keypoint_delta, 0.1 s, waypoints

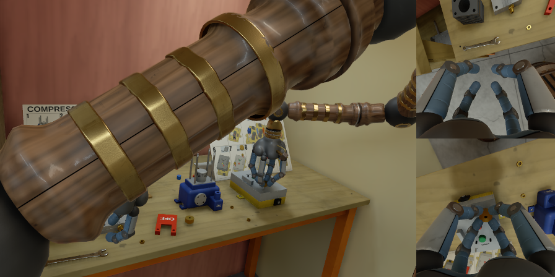R 276 495 1137, 0 100 0, -86 0 50, 23, tips 0 -21 178, 21 0 178, 0 21 178, -21 0 179. L -199 437 651, -34 91 23, 53 -2 85, 43, tips 0 31 178, 31 0 179, 0 -31 179, -31 0 179. Camera 601, 3 29 96, 99 -11 0

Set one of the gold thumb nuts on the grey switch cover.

R500507500488499506513500493t500512494i483501490m499482490r519499489 L500499500501501500501501500t500500500i500500500m500500500r500500500
